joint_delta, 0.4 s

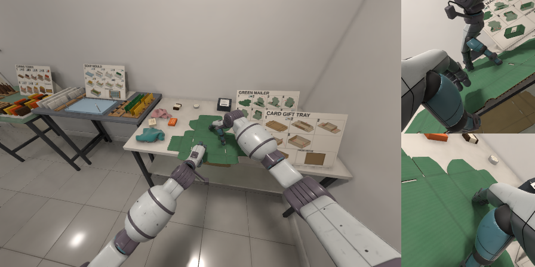R joints 71 19 -43 72 39 -63 6, 893 -61 793, -1 0 -100, 89 45 -1, 119, tips 14 -17 149, 33 155 141, 8 162 147. L joints 32 20 -32 114 -14 -46 38, 705 34 804, 54 -12 -83, -82 17 -55, 64, tips 21 -15 153, 30 -99 155, 6 -100 154. Torso joints 465. Base. Head 4 42. Camera 203 6 1432, 74 5 -67, 7 -100 0

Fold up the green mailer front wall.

R487502501490509526483500t501500500i500500500m503495503 L631519478480706325422490t500496500i500500500m500500500 B500500500
